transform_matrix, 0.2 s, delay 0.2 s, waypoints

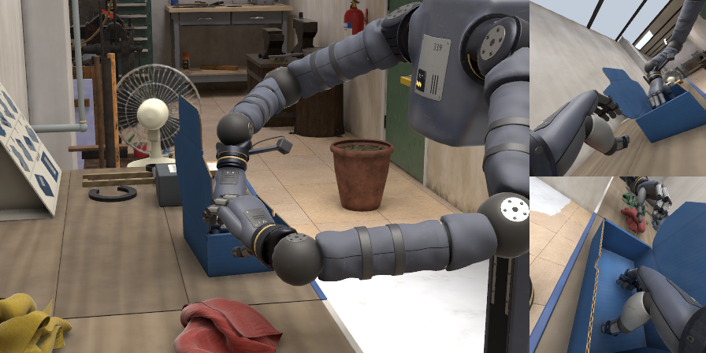R 488 -52 837, 1 1 -100, 34 94 1, 79, tips 15 0 125, 21 94 125, 4 93 126, -12 95 121, -27 94 107. L 543 200 930, 24 -79 -57, -16 55 -82, 40, tips 15 -19 124, 21 -74 125, 4 -75 125, -13 -76 122, -28 -77 109. Base. Camera 817 1547 1372, -23 -94 -24, -97 24 0
right matrix: -0.940 0.341 0.011 0.488 0.341 0.940 0.011 -0.052 -0.007 0.014 -1.000 0.837; gripper: 0.079; thumb: 0.015 0.000 0.125; index: 0.021 0.094 0.125; middle: 0.004 0.093 0.126; ring: -0.012 0.095 0.121; little: -0.027 0.094 0.107
left matrix: -0.958 -0.160 0.238 0.543 -0.287 0.549 -0.785 0.200 -0.005 -0.821 -0.572 0.930; gripper: 0.040; thumb: 0.015 -0.019 0.124; index: 0.021 -0.074 0.125; middle: 0.004 -0.075 0.125; ring: -0.013 -0.076 0.122; little: -0.028 -0.077 0.109
base: 0.000 0.000 0.000

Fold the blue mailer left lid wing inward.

right matrix: -0.940 0.342 -0.007 0.489 0.342 0.940 0.002 -0.055 0.007 -0.001 -1.000 0.819; gripper: 0.064; thumb: 0.012 0.008 0.125; index: 0.021 0.093 0.125; middle: 0.003 0.096 0.127; ring: -0.013 0.095 0.121; little: -0.027 0.095 0.107
left matrix: -0.959 -0.153 0.238 0.577 -0.282 0.584 -0.761 0.184 -0.022 -0.797 -0.603 0.929; gripper: 0.041; little: -0.028 -0.076 0.109
